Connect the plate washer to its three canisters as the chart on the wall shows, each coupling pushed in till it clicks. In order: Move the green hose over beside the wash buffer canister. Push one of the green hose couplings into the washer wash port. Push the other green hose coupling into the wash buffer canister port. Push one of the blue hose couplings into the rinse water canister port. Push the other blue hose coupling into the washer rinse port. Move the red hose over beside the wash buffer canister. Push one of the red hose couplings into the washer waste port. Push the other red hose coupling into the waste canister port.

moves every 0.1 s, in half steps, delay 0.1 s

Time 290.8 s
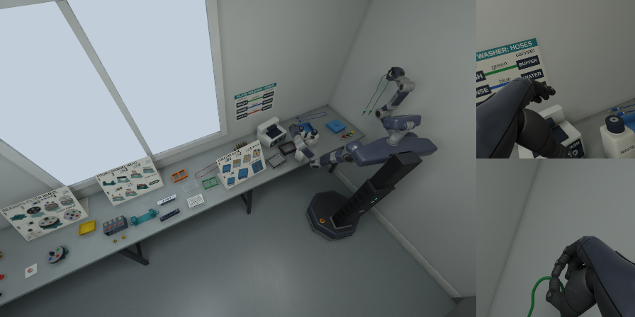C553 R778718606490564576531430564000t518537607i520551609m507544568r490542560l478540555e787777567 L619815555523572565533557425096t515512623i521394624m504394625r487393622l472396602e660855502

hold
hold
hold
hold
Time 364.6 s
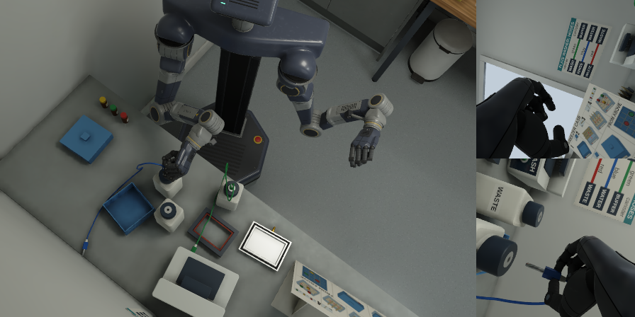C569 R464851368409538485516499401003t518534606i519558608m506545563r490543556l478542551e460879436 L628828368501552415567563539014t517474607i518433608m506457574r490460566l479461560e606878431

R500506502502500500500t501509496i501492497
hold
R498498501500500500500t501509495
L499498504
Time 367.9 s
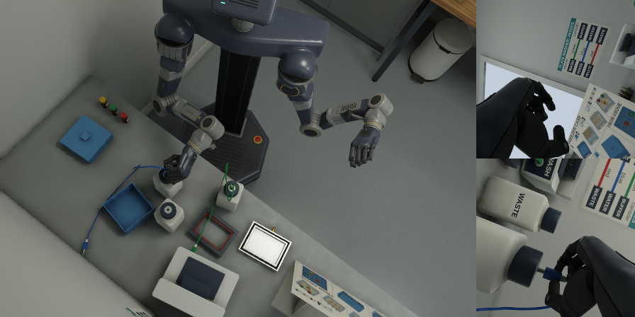C569 R464862368408535484516498401003t517533606i518558608m506545563r490543556l478542551e461883448 L628828368501552415567563539014t517474607i518433608m506457574r490460566l479461560e606878431

Ri501492497
Ri501493497
Rt503508496
Rt503507496
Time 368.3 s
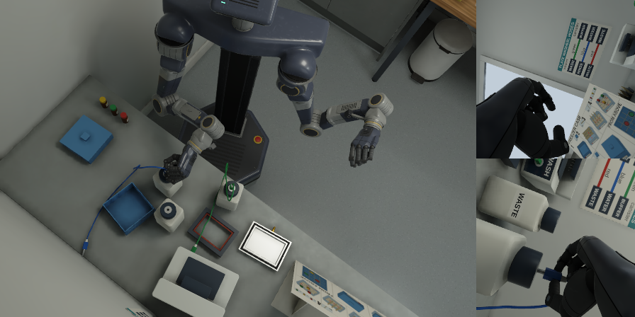C569 R464862369408535484516498401003t517533606i518558608m506545563r490543556l478542551e461883448 L628828368501552415567563539014t517474607i518433608m506457574r490460566l479461560e606878431

hold
hold
hold
hold
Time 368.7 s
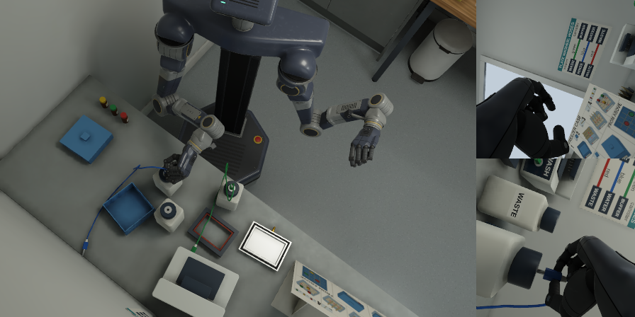C569 R464862369408535484516497401003t517533606i519558608m506545563r490543556l478542551e461883448 L628828368501552415567563539014t517474607i518433608m506457574r490460566l479461560e606878431

Rt502504498i500496498
Rt501501500i500499500
Rt500499500i500501500
Rt501497500i500502500
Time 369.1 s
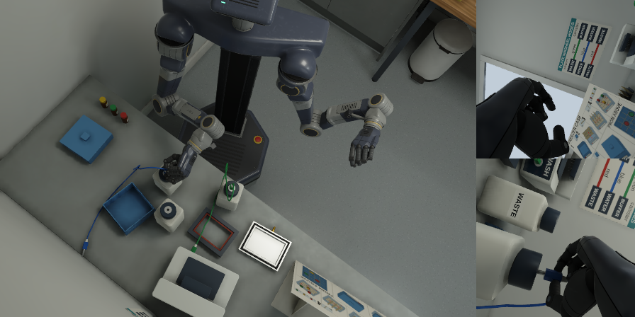C569 R464862369408535484516497401004t516533607i518559608m506545563r490543556l478542551e461883448 L628828368501552415567563539014t517474607i518433608m506457574r490460566l479461560e606878431

Rt501496501i500503500
Rt501498500i500502500
Rt502499499
hold
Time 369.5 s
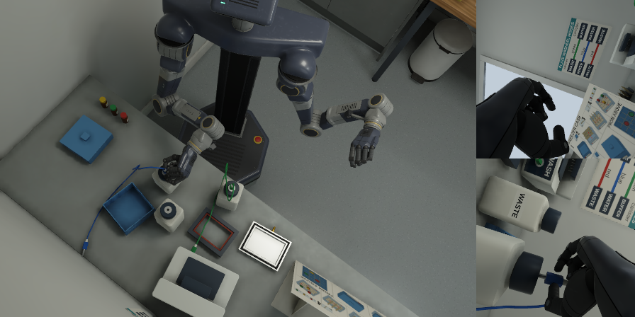C569 R464862368408535484516498401010t515528608i518562609m506545563r490543556l478542551e461883448 L628828368501552415567563539014t517474607i518433608m506457574r490460566l479461560e606878431

R500498502t502501498
R503488507
R504480509502500500500t502501499
R504478511t501501499
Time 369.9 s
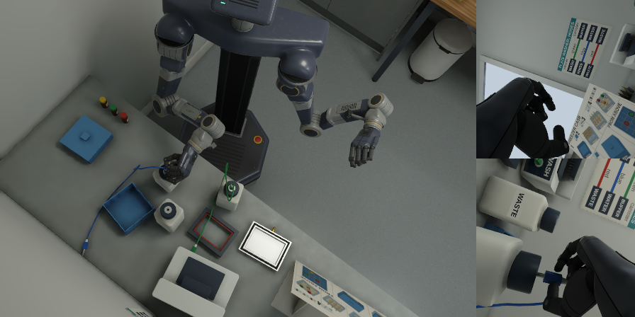C569 R464861369408535484516498401010t517528606i518562609m506545563r490543556l478542551e461883447 L628828368501552415567563539014t517474607i518433608m506457574r490460566l479461560e606878431

R504480509502500500500
Rt499502499
hold
R498500501
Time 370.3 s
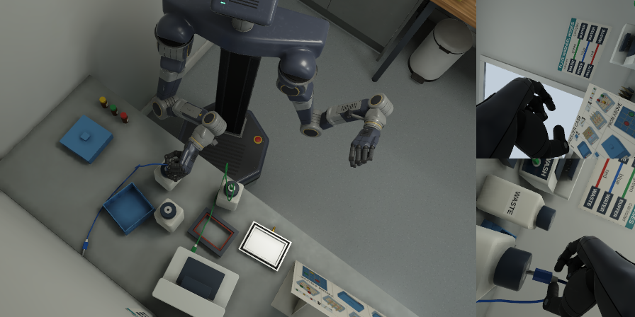C569 R465858370408535485516500401009t517529606i518562609m506545563r490543556l478542551e461882444 L628828368501552415567563539014t517474607i518433608m506457574r490460566l479461560e606878431

Rt500501500
hold
hold
hold
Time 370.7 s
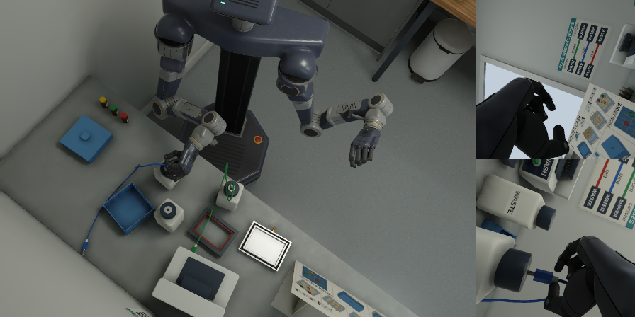C569 R465858371408535485516500401009t516529606i518562609m506545563r490543556l478542551e461882444 L628828368501552415567563539014t517474607i518433608m506457574r490460566l479461560e606878431

hold
Rt501500500
hold
hold
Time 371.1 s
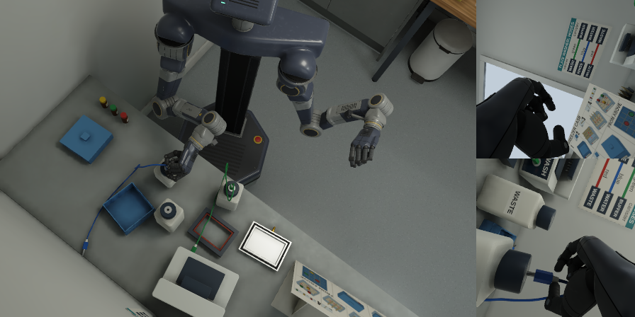C569 R465858371408535485516500401009t515529606i518562609m506545563r490543556l478542551e461882444 L628828368501552415567563539014t517474607i518433608m506457574r490460566l479461560e606878431

Rt502500500
R499500504498500500500
R495500513496500499500t503500500
R493502521496500499500
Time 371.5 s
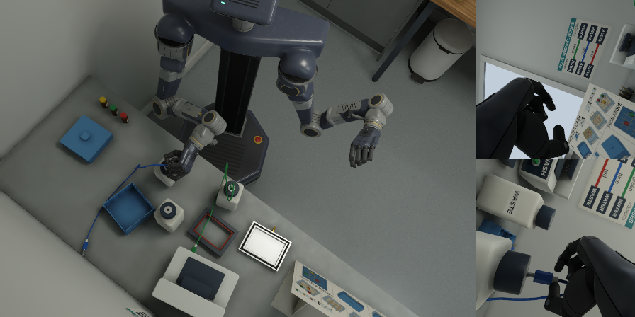C569 R465857371408535484516499401009t516529606i518562609m506545563r490543556l478542551e461882445 L628828368501552415567563539014t517474607i518433608m506457574r490460566l479461560e606878431

R492502525496500499500
R492502525496500499500
R493502523494500499500
R494502519
